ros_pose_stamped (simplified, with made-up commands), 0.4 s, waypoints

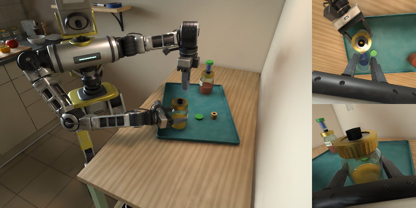R 408 311 70, 10 98 -17, 99 -10 0, 78. L 411 327 233, 0 0 -100, -62 79 0, 32. Base. Camera 972 -100 616, -73 37 -58, 47 88 -2
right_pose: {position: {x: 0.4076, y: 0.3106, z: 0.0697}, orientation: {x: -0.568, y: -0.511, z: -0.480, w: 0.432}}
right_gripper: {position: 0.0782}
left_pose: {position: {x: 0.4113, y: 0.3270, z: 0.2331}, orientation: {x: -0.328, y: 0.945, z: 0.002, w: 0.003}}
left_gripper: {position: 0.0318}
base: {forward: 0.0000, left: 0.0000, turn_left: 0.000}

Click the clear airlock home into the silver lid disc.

right_pose: {position: {x: 0.4074, y: 0.3106, z: 0.0698}, orientation: {x: -0.568, y: -0.511, z: -0.479, w: 0.431}}
right_gripper: {position: 0.0686}
left_pose: {position: {x: 0.4060, y: 0.3052, z: 0.2230}, orientation: {x: -0.328, y: 0.945, z: -0.001, w: 0.000}}
left_gripper: {position: 0.0002}
base: {forward: -0.0001, left: 0.0000, turn_left: 0.000}
